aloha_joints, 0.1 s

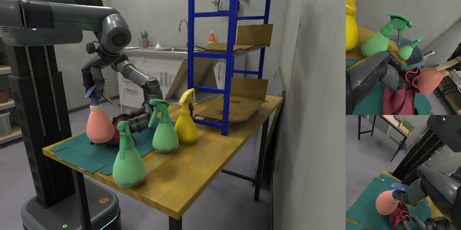R joints 69 38 -70 89 111 -104 -112, 469 -76 213, -2 -4 -100, -100 1 2, 11, tips 16 30 124, 24 58 126, 6 56 125, -13 52 120. L joints 7 21 -21 82 101 -48 0, 504 23 83, -26 -94 -21, -96 24 12, 2, tips 14 -29 123, 24 -47 124, 6 -48 125, -12 -45 120. Torso joints 729. Base. Camera 1148 -535 413, -58 75 -34, 79 61 -1
[0.128, 0.371, -0.365, 1.439, 1.763, -0.845, -0.006, 0.03, 0.014, -0.029, 0.123, 0.024, -0.047, 0.124, 0.006, -0.048, 0.125, -0.012, -0.045, 0.120, 1.203, 0.658, -1.220, 1.557, 1.939, -1.817, -1.956, 0.11, 0.016, 0.030, 0.124, 0.024, 0.058, 0.126, 0.006, 0.056, 0.125, -0.013, 0.052, 0.120, 0.729, 0.000, 0.000, 0.000]

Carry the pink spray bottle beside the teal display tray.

[0.151, 0.365, -0.366, 1.409, 1.765, -0.860, -0.030, 0.00, 0.018, -0.045, 0.119, 0.022, -0.038, 0.119, 0.006, -0.043, 0.122, -0.012, -0.045, 0.120, 1.336, 0.611, -1.445, 1.567, 1.921, -1.796, -2.263, 0.00, 0.022, 0.067, 0.107, 0.022, 0.034, 0.115, 0.006, 0.044, 0.119, -0.013, 0.049, 0.119, 0.730, 0.000, 0.000, 0.000]
